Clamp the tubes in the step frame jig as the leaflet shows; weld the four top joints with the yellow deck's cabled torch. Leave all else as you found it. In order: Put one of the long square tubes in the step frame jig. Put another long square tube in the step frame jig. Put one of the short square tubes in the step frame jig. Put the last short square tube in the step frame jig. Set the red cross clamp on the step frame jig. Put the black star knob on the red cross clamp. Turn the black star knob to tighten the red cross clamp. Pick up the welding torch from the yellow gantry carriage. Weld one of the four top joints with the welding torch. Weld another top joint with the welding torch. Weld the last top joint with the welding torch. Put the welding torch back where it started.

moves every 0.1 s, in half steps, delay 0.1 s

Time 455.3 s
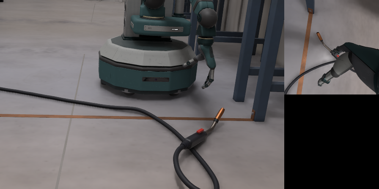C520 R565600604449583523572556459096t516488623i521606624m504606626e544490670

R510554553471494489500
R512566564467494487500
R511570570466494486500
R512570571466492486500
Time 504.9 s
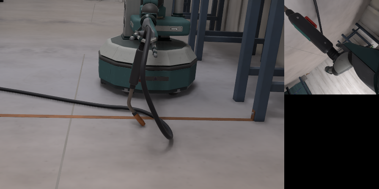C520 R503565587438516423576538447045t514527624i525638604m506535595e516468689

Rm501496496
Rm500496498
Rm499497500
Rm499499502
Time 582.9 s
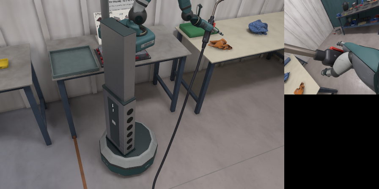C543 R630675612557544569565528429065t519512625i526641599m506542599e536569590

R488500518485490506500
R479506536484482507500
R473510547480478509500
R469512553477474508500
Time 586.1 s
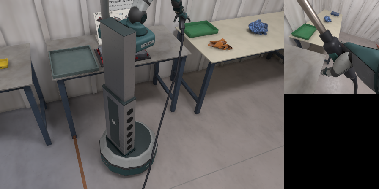C543 R586702688476589538597518519064t520513625i526641599m505542600e536579623

hold
hold
hold
R512490488491492500500
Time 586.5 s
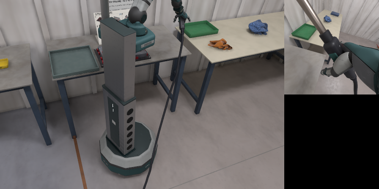C543 R586702688476589538597518519064t520513625i526641599m505542600e536579623

R503492492487490506500
R494494496481486511500
R487498499476482515500
R482500504472482517500
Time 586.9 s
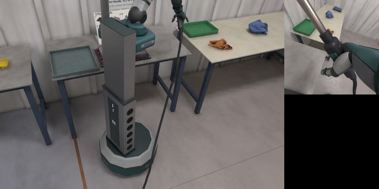C543 R580704690467590528594527521064t519513625i526641599m505542600e535580625

R480500504471482519500
R479500503471480519500
R481500502471480519500
R481500497470480522500
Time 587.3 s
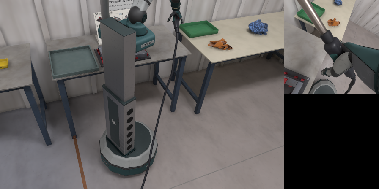C543 R570706693454588509587543523065t519512625i526641599m505544602e534583630

R481500495470482522500
R479498492471484524500
R474498490471486524500
R468500486471486524500m500496497
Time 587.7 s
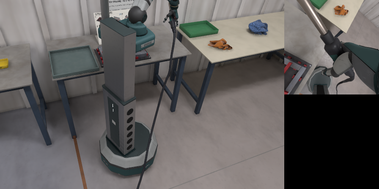C543 R563708691443581489579558519067t519512625i526641599m505545603e535587635

R461500486469488524500
R452498486469490524500
R444498487469492524500
R433498488467494523500
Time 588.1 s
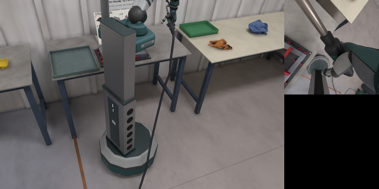C543 R558709684434569471569571511069t518511625i526641599m505549606e537592639

R425498487465494524500
R417498486466496522500
R412498484464498518500
R409496481462498517500
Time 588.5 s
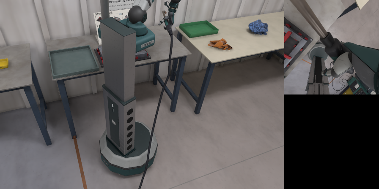C543 R550710675426552457559581497070t518511625i526641599m505551606e538596642

R408496479460498518500t501501500
R409496477459498516500
R410498474460496513500m500493496
R411498471459496511500
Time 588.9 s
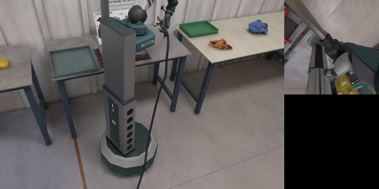C543 R540710665422532446549585481072t516510625i526641599m505552607e538600646

R415498470457496512500
R419496470456494510500
R424496472458494508500
R431496478464496503500
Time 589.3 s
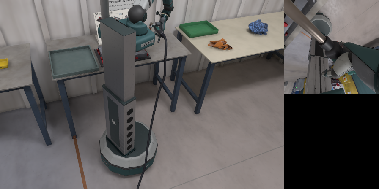C543 R530710656422512439541584464074t516509625i526641599m505555609e536605650

R443496486470496500500
R459494496
R469492505
hold
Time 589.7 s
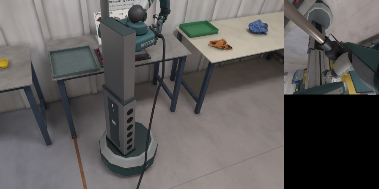C543 R526710652422505437539582458074t516509625i526641599m505555609e535607652

hold
hold
hold
hold
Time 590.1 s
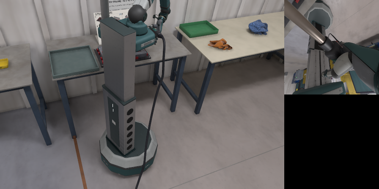C543 R526710652422505437539582458074t515509625i526641599m505555609e536607652

hold
hold
hold
hold
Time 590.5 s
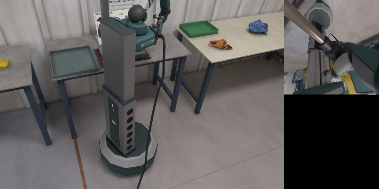C543 R526710652422505437539582458074t515509625i526641599m505555609e536607652

hold
hold
R468504507485500491500
R467516504482502488500
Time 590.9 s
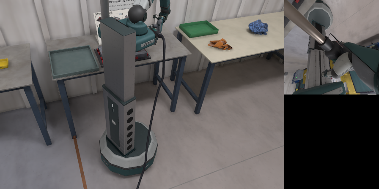C543 R526712652422505437539582458074t515509625i526641599m505555609e535607652

R466530502481504487500
R466536502480504485500
R465540500479504483500
R465538500481504482500
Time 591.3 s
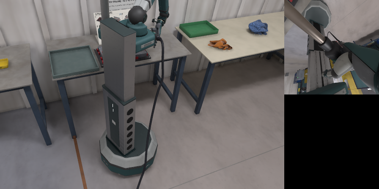C543 R524721651421506440543577452074t515509625i526641599m505555609e535614655

R466540497481504482500
R467540499481504482500
R470534500482504484500
R472524501484502488500
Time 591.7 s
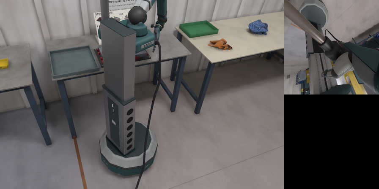C543 R521729649419508442546572447074t516509625i526641599m505555609e535621657

R476510504
R478498505487500490500
hold
hold
